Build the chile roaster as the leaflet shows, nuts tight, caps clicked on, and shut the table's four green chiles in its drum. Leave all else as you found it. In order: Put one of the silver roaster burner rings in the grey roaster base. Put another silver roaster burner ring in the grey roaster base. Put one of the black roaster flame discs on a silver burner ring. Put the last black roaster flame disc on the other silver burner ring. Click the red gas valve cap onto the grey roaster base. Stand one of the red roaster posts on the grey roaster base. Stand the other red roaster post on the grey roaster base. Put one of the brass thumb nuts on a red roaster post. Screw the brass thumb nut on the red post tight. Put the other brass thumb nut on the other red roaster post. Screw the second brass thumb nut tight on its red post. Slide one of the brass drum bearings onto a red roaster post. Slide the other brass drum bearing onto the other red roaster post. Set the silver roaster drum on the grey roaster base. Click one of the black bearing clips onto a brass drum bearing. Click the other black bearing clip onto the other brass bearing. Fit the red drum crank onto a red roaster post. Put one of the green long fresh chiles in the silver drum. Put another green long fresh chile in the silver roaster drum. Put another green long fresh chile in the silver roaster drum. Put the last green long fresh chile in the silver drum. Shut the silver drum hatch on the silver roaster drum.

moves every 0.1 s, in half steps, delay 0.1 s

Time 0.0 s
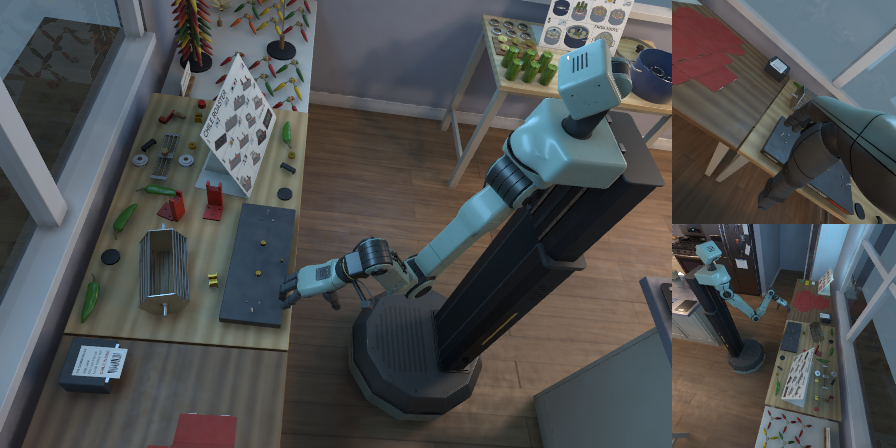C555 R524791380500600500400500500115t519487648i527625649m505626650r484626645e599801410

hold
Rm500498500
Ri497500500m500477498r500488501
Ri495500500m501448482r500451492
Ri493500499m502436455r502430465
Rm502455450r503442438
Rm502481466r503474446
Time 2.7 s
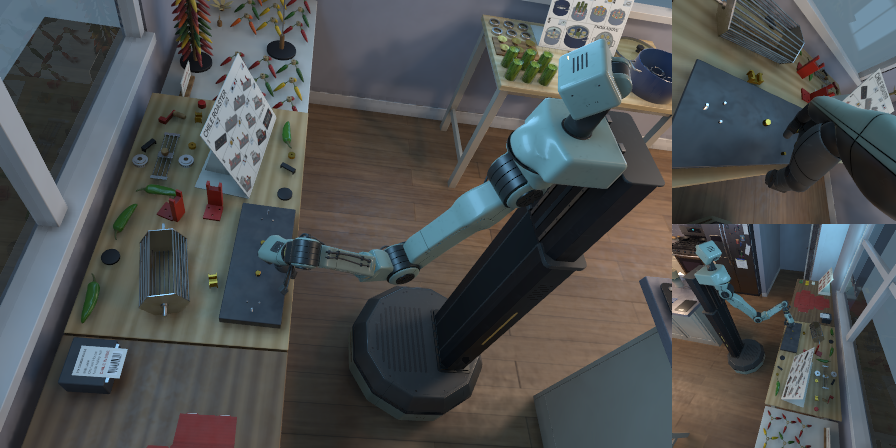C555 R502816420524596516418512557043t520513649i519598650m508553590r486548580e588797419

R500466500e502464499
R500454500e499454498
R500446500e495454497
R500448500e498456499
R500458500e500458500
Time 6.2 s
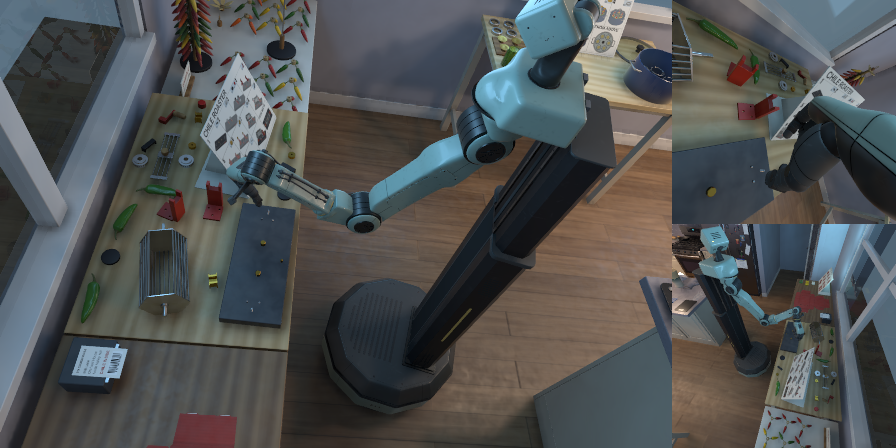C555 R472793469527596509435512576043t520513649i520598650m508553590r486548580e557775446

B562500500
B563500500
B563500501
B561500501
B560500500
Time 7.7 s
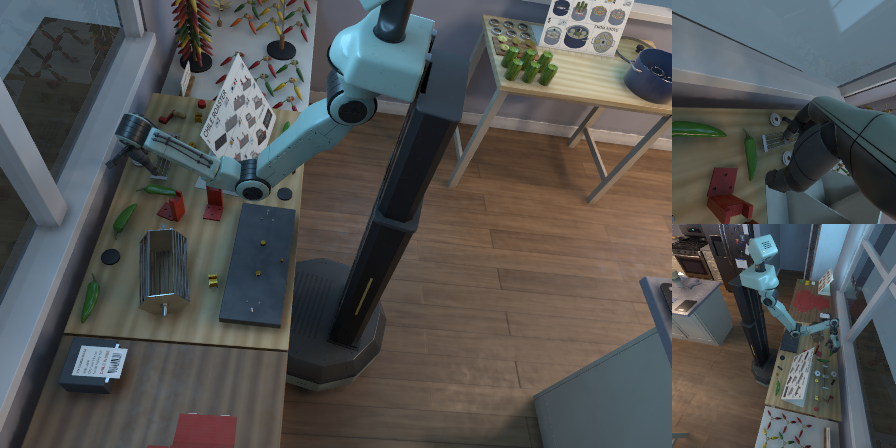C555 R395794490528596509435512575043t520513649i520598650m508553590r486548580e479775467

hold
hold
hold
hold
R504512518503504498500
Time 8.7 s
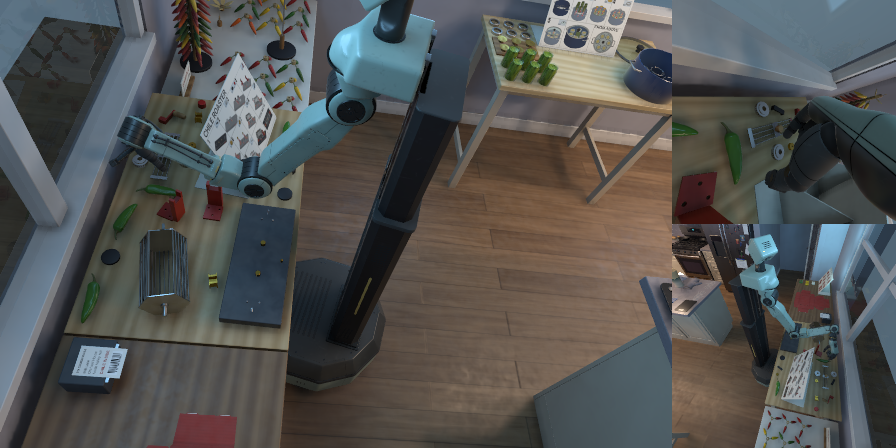C555 R400803504536593512448509585043t520513649i520598650m508553590r486548580e479776470

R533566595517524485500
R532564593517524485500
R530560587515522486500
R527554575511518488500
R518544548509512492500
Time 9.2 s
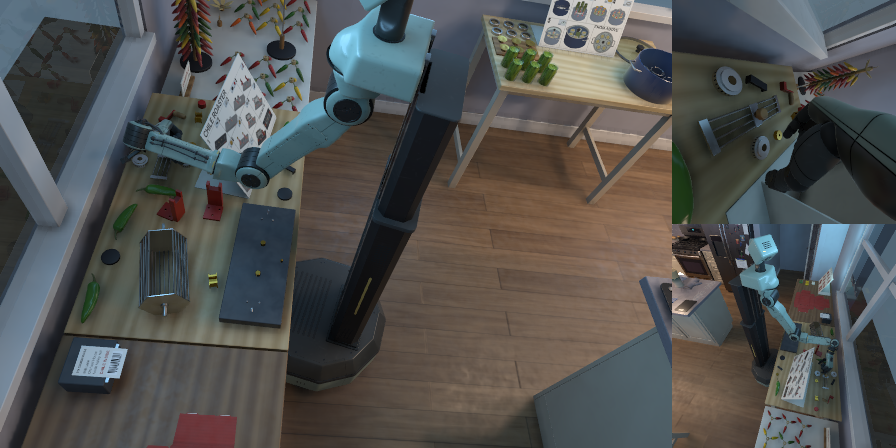C555 R410821529552584514469503595043t520513649i520598650m508553590r486548580e478775478

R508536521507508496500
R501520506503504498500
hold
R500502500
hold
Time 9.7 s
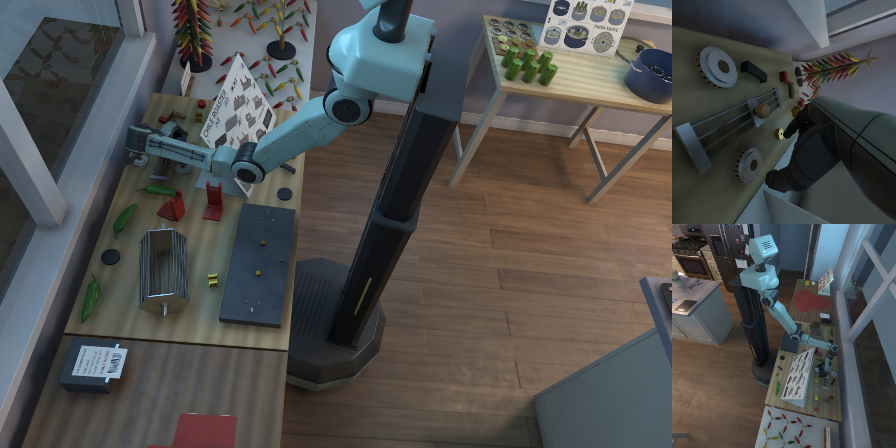C555 R412827534556582514475500597043t520513649i520598650m508553590r486548580e475772481

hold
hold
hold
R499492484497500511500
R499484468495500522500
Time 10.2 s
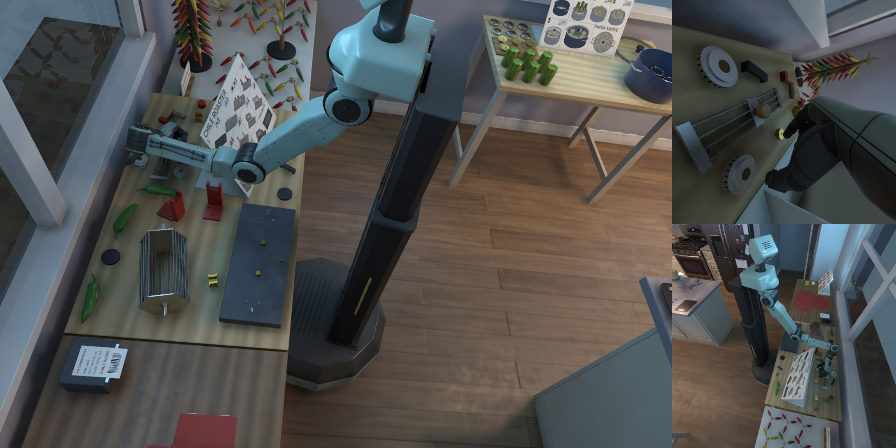C555 R412827534556582514474500597043t520513649i520598650m508553590r486548580e476773481

R500478455494500528500
R504480453492500529500
R503500467495500522500
R502518487497500511500
R499518498498500504500
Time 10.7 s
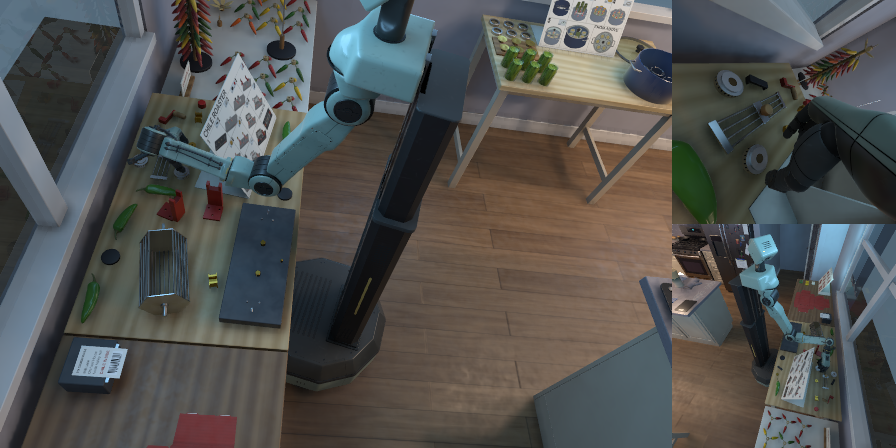C555 R411825523534593510474499597043t520513649i520598650m508553590r486548580e487780476

hold
R500502500
hold
hold
hold
hold
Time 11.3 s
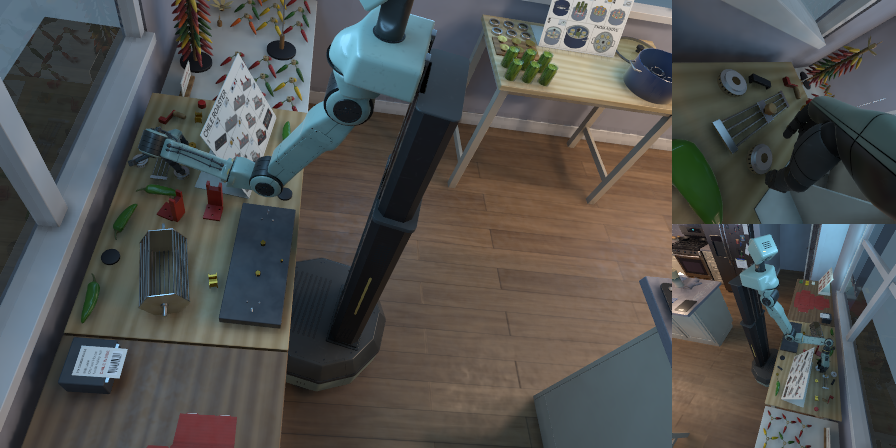C555 R411827523533594509474500597043t520513649i520598650m508553590r486548580e488781476

R500486488
R499478479498502501500
R499494484
R500516493500500500500
R500518500
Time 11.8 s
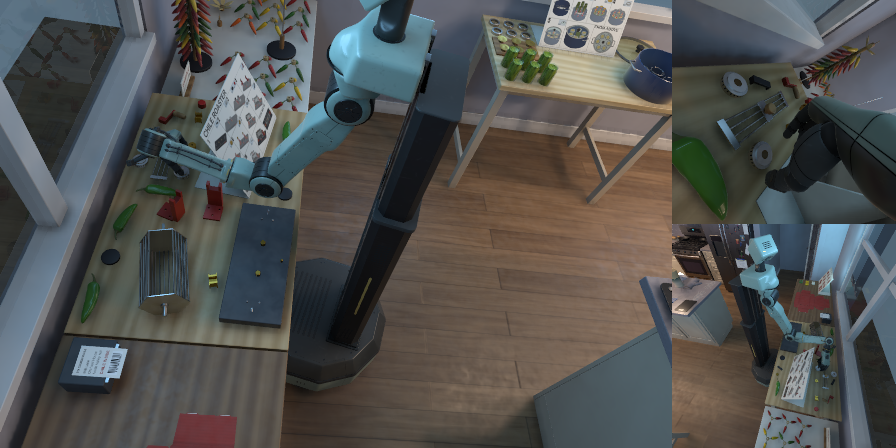C555 R411825520533594508475500597043t520513649i520598650m508553590r486548580e488781475

hold
R500500500
hold
hold
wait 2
R500516500
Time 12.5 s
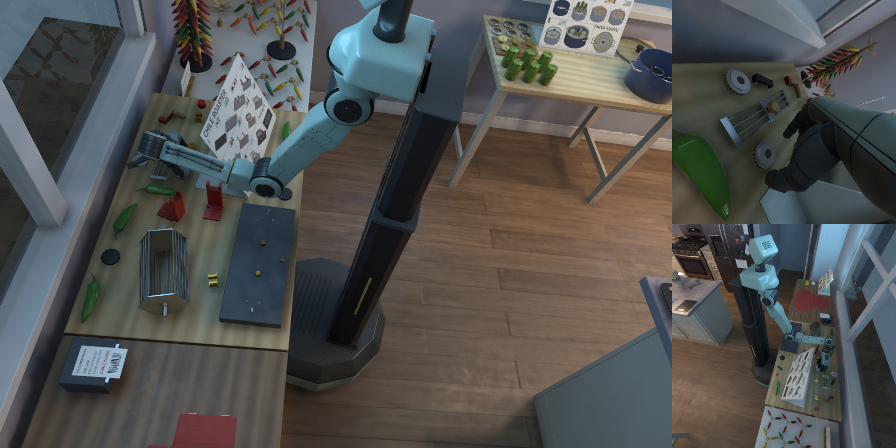C555 R411827520533594509474500597043t520513649i520598650m508553590r486548580e488781475

R501530502
R501534502
R500532500
R500528500
R500524500
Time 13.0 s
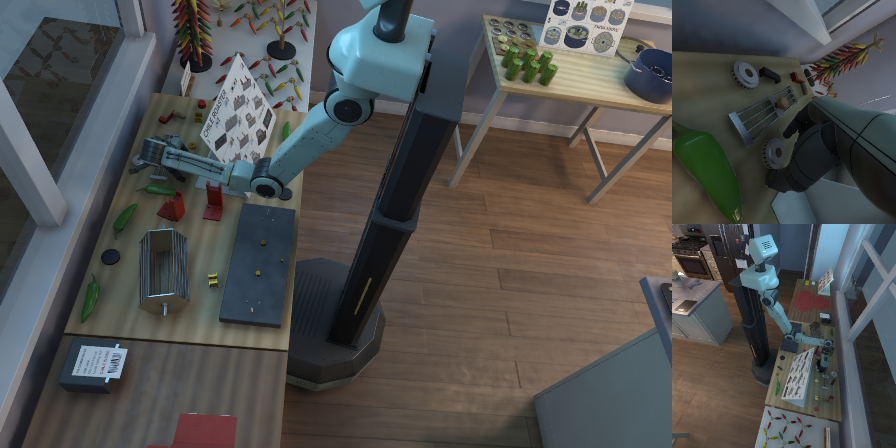C555 R411833520533594509475500597043t520513649i520598650m508553590r486548580e489781475

R500514500
hold
Rt500501500
hold
Rt500503500i500498500
Rt500506500i500495500
hold
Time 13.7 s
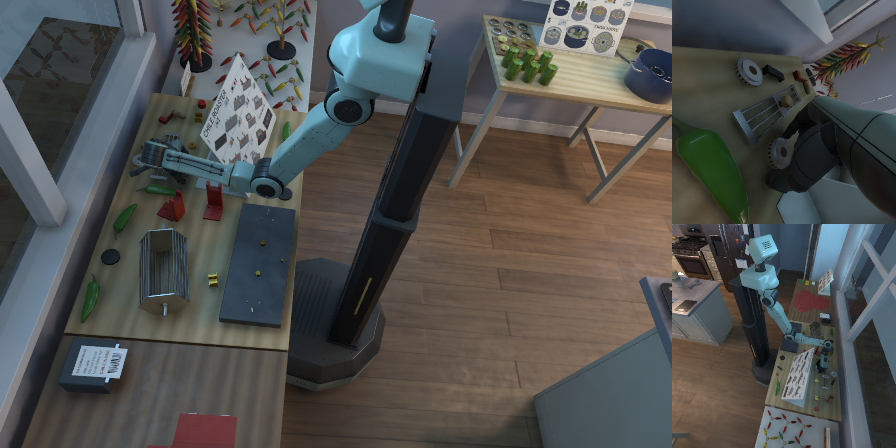C555 R411836520533594509475500597043t519514649i519598650m508553590r486548580e489781475

Rt501505500i501495500
Rt501504500i501495500
Rt501504500i500495500
Rt501504500i500495500
Rt501504500i500494500
Rt501504500i501494500
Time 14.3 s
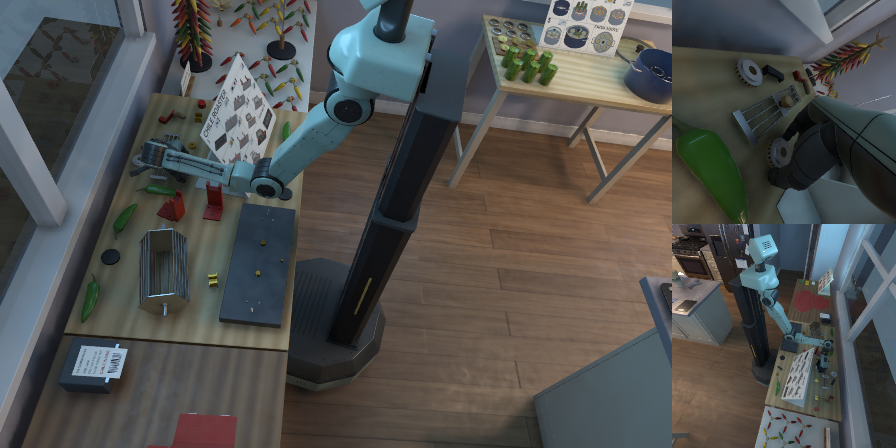C555 R411836520533594509475500597035t518519649i519592650m508552590r486548580e489781475

Rt501504500i501494500
Rt501504500i501494500
Rt501505500i501494500
Rt501500500i501493500
Rt501508499i501490498m500500499r500500499
Rt502518496i503481495m500500496r500500496
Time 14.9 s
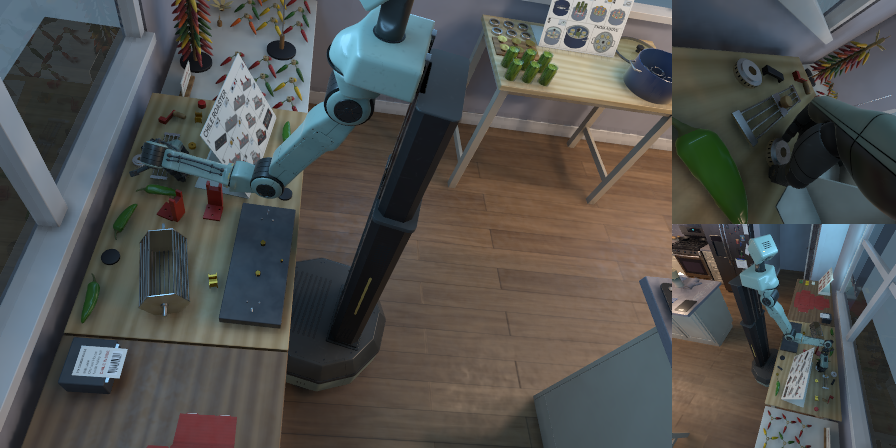C555 R411836521533594509475500597029t519522649i519588651m508552590r486548580e489781475

Rt503527494i504474493
R502500499m500500496r500500496
R502482499t503527494i504475494m500500496r500500497
R501456497500498500500m500500496r500500497
R502428492500486500500t502526494m500500496r500501497
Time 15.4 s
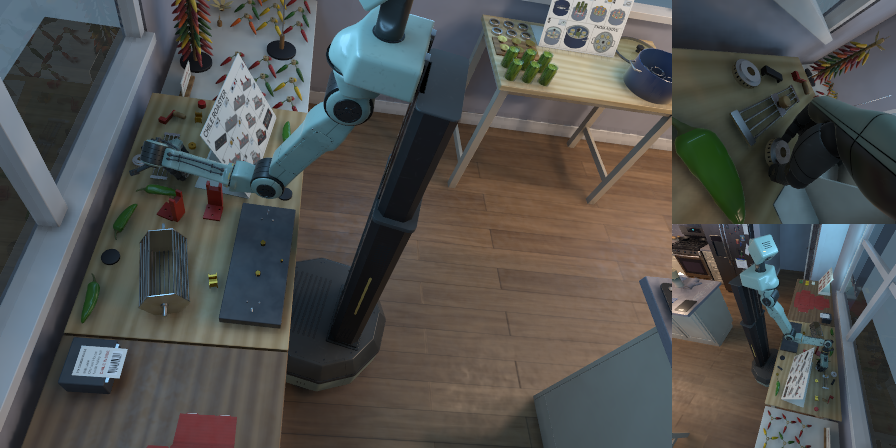C555 R411834520533594509474500597026t519524649i520586650m508553583r487548574e489781475

R509412480500476500500m500500496r500501497
R521412461502468499500
R532418445501466497500m500500497r500501497
R542428431499462498500
R553442418499458498500m500501498r500501498
